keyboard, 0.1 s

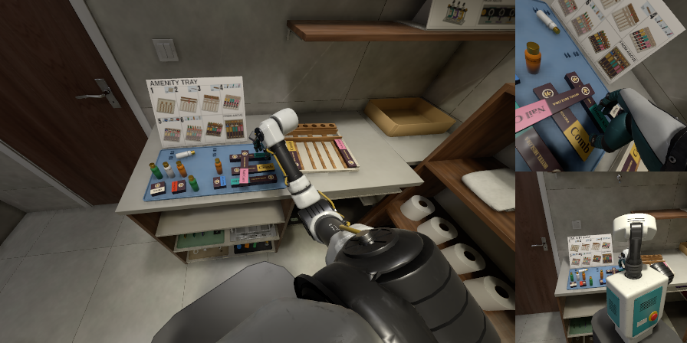R 32 506 544, 4 100 -4, -51 6 86, 46, tips 15 16 124, 24 77 125, 6 78 125, -10 40 66, -21 39 60. Base. Head -32 47. Camera 579, 2 76 65, 100 -2 0

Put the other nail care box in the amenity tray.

> a10 s6 q7
